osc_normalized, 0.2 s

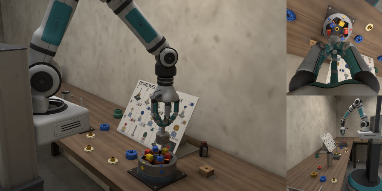R 416 -227 224, 1 0 -100, 61 79 1, 9, tips 0 -12 146, 13 -4 147, 8 11 147, -7 10 146, -11 -4 146. Base. Camera -412 -896 638, 70 66 -28, 69 -72 2

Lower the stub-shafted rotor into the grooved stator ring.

[-0.056, 0.055, -0.109, 0.006, -0.002, -0.001, 1.00, 0.000, 0.000, 0.000, 0.000, 0.000, 0.000, 0.000, 0.000, 0.000, 0.000, 0.000, 0.000, 0.000, 0.000, 0.000, 0.000, 0.000, 0.000]
